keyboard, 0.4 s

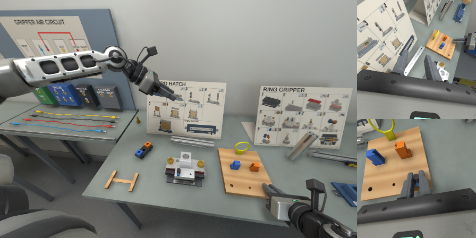R 325 456 186, 9 62 78, 99 0 -12, 12. L -27 206 419, 77 62 16, 20 0 -98, 38. Base. Head 22 38. Camera 493, 0 61 79, 100 0 0

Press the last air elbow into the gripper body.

R> a6 r37 w6 q1 x12
